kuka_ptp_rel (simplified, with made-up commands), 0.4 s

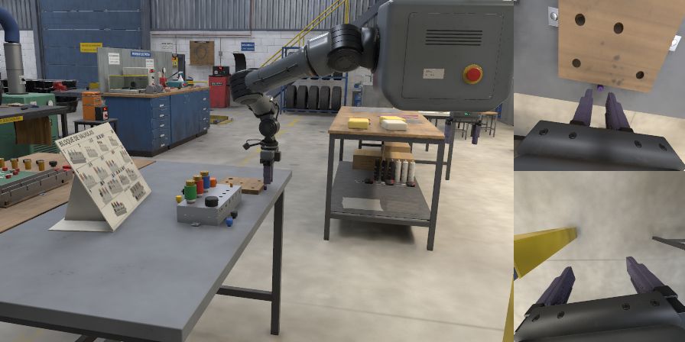R joints 102 44 -115 93 -73 8 139, 518 -289 205, 0 0 -100, 0 100 0, 94. L joints 48 61 -65 79 -74 -17 2, 453 456 42, 0 0 -100, 98 -18 0, 26. Torso joints 527. Base. Camera -1269 420 485, 97 5 -23, 5 -100 2

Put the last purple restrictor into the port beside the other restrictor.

L: PTP_REL {A1 -0.80, A2 -0.95, A3 -0.47, A4 -1.91, A5 1.68, A6 -0.14, A7 -1.38}
